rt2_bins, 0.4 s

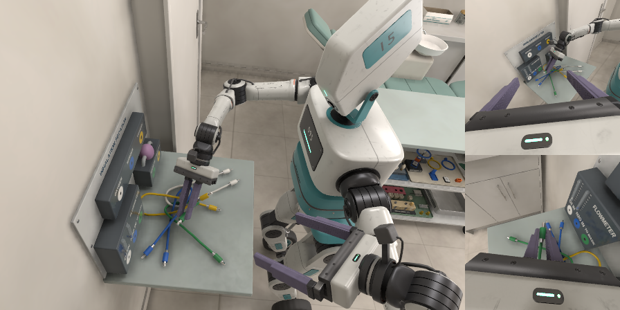R 521 140 154, 25 62 -74, 86 -49 -12, 16. L 310 370 442, 62 -61 -49, -73 -68 -8, 128. Base. Camera 481 648 996, -11 -66 -74, -99 6 10

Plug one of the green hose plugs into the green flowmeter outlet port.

0 154 118 128 131 135 70 255 128 128 128 128 128 128 0 128 128 128
